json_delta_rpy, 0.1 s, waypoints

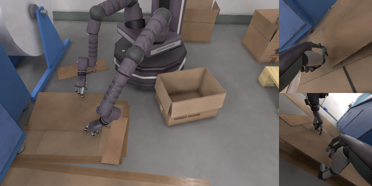R 633 67 80, 16 23 -96, 53 80 27, 27, tips 15 11 122, 15 72 122, 6 35 80, -9 32 71, -22 32 63. L 681 364 9, 8 -3 -100, -88 47 -9, 0, tips 34 -89 106, 29 -118 140, 6 -32 67, -9 -29 61, -21 -30 57. Camera 822 1099 1081, -39 -59 -71, -84 55 0

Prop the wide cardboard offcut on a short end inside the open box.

{"right": {"position": {"x": 32.7, "y": 50.6, "z": 120.0}, "rotation": {"roll": 0.4, "pitch": 0.5, "yaw": -0.3}, "grip": 0.22, "thumb": {"thumb_x": 0.0, "thumb_y": 2.0, "thumb_z": -1.0}, "index": {"index_x": -0.2, "index_y": -0.7, "index_z": -0.2}, "middle": {"middle_x": 0.0, "middle_y": 0.0, "middle_z": 0.1}, "ring": {"ring_x": 0.0, "ring_y": 0.3, "ring_z": -0.5}, "little": {"little_x": 0.0, "little_y": 0.3, "little_z": -0.5}}, "left": {"position": {"x": -1.1, "y": -1.4, "z": -2.5}, "rotation": {"roll": 0.0, "pitch": -0.1, "yaw": -1.1}, "thumb": {"thumb_x": 0.2, "thumb_y": -0.9, "thumb_z": 0.9}, "index": {"index_x": 2.9, "index_y": 0.9, "index_z": 0.0}, "middle": {"middle_x": 0.0, "middle_y": 0.3, "middle_z": -0.3}, "ring": {"ring_x": 0.0, "ring_y": 0.0, "ring_z": -0.1}, "little": {"little_x": -0.6, "little_y": 0.3, "little_z": 0.9}}}
